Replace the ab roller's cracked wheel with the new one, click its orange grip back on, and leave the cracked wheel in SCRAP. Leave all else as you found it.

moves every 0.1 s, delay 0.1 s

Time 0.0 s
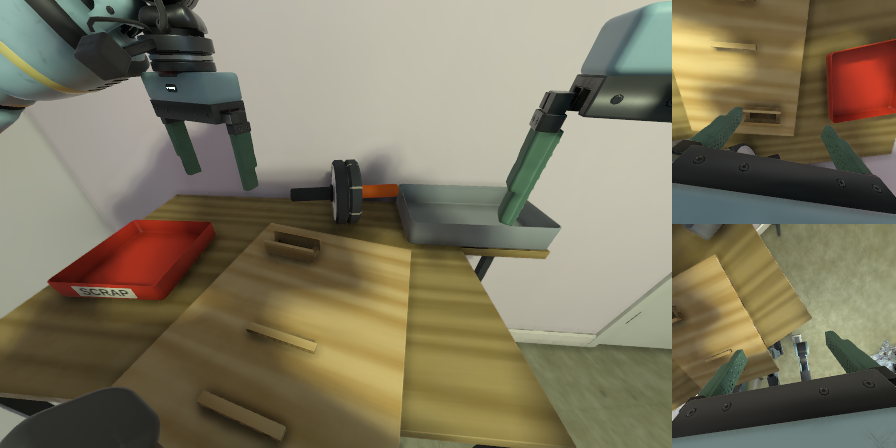C535 R549529284500600499588500453110e598505232 L457536328501600500412500547110e393517306 E527535

hold
E493501
E474502
E445504
E414506
E386508
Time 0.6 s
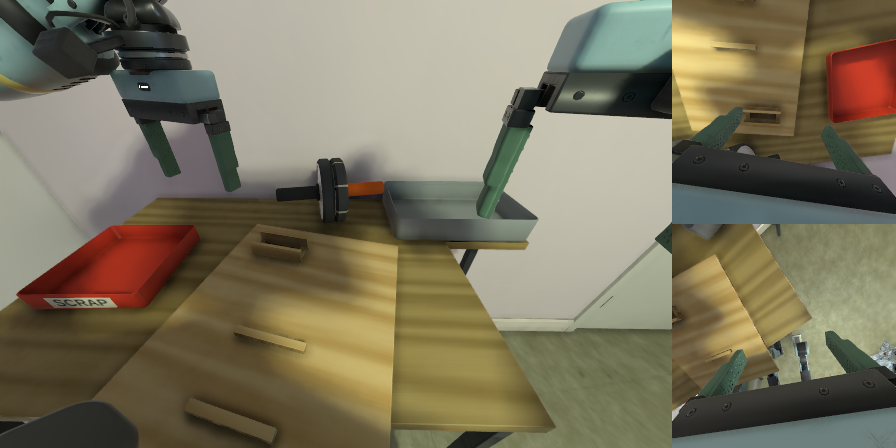C536 R544529288500600500592500462110e597505241 L447536324500600500408500538110e386517296 E522535

E364510
E348511
E340511
E341511
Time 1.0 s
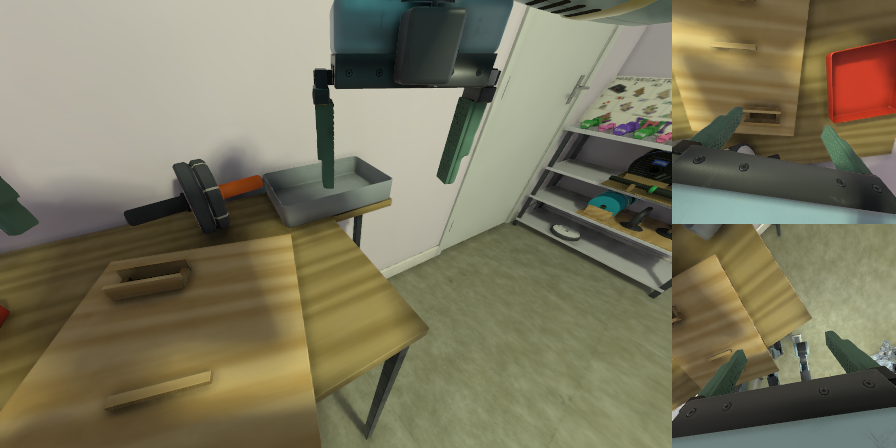C538 R506528303500600500599500515110e576504291 L405535283500600500401500485110e367516227 E490538

E351511
E369510
E394508
E424505
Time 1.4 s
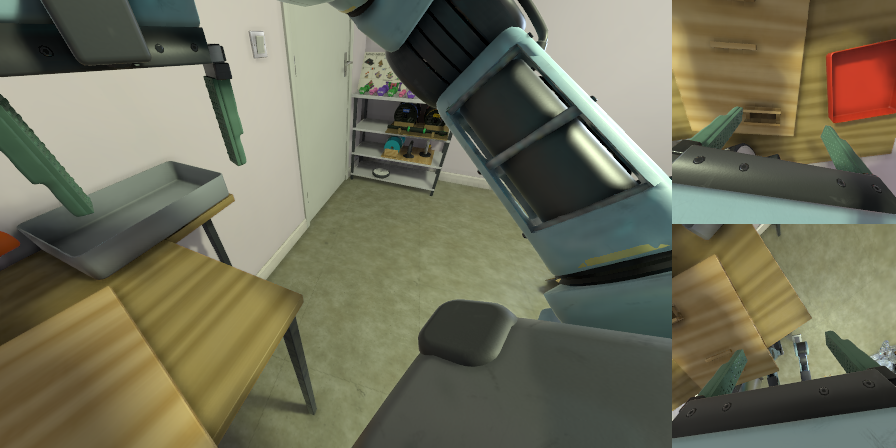C541 R459527292501600500568500573110e522503325 L392534214500600500432500427110e396515147 E452540

E456503
hold
hold
hold
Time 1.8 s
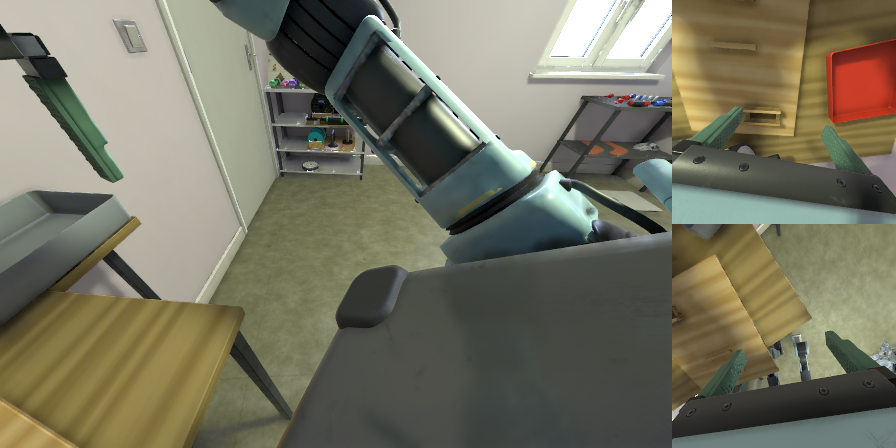C542 R445527279501600500547500588110e496502328 L399534187500600500453500412110e421514123 E437541

hold
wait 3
B500499500
B501498500
B501496500
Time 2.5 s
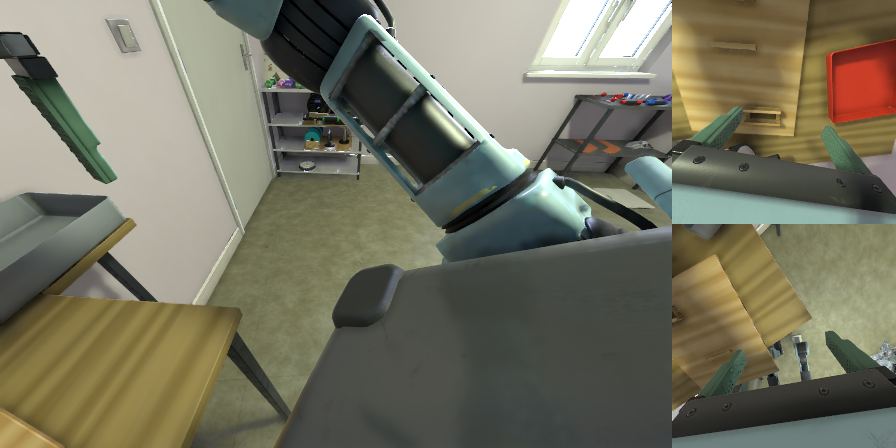C542 R444527279501600500547500588110e495502328 L400534186500600501454500411110e422514122 E437541

B502495500
B502494500
B502492500
B503491500
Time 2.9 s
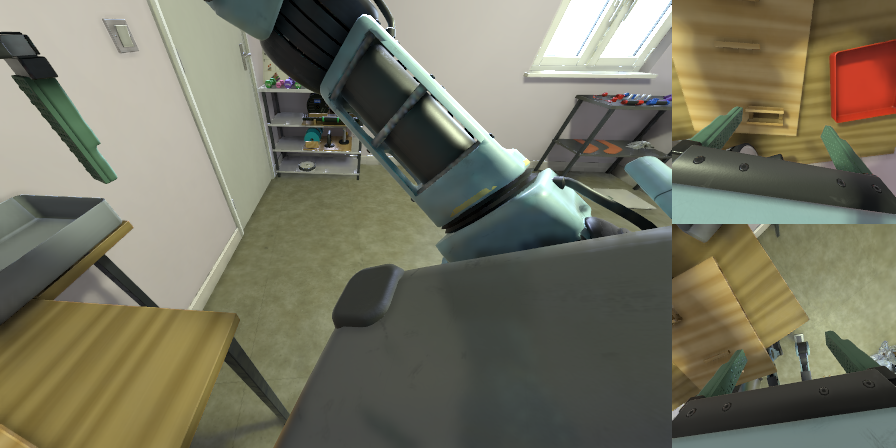C542 R444527279501600500547500588110e495502328 L400534186500600501454500411110e422514122 E437541

B504489500
B504488500
B504487500
B504486499
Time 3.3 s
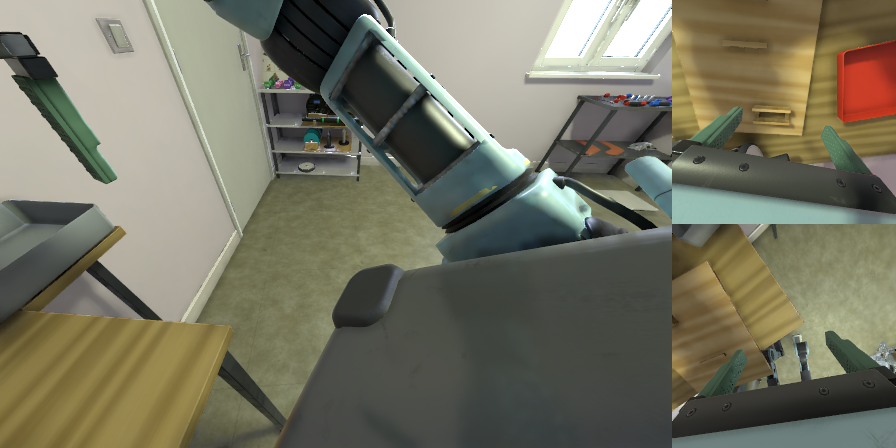C542 R444527279501600500547500588110e495502327 L400534186500600500454500411110e422514121 E437541

B505484499
B506482500
B506481500
B506481500
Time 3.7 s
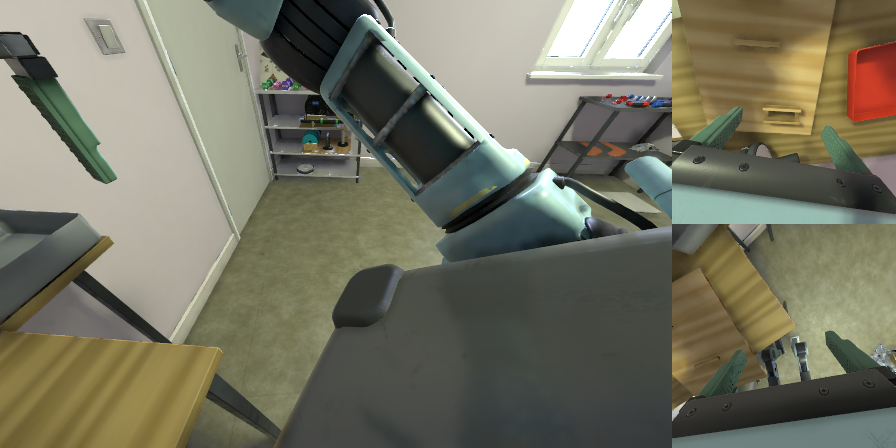C542 R444527279501600500547500588110e495502327 L400534186500600500454500411110e422514121 E437541

B506479500
B507478500
B508477500
B508475500
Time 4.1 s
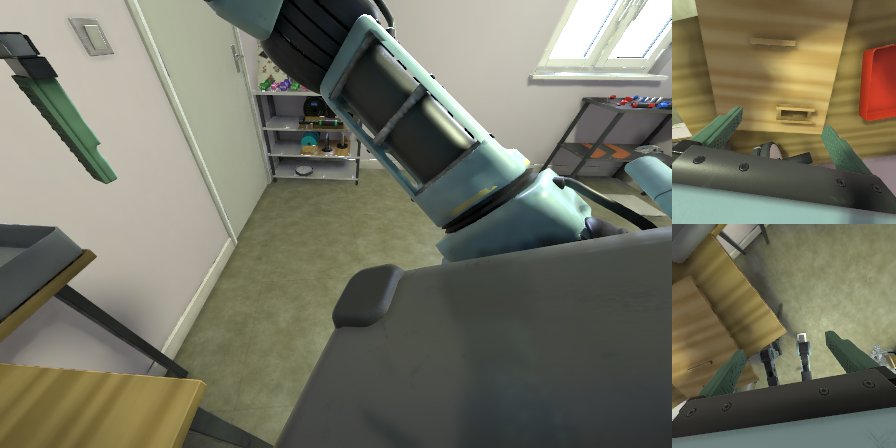C542 R444527279500600500547500588110e495502328 L400534186500600500454500411110e422514122 E437541

B508474499
B508473499
B509472500
B509471500
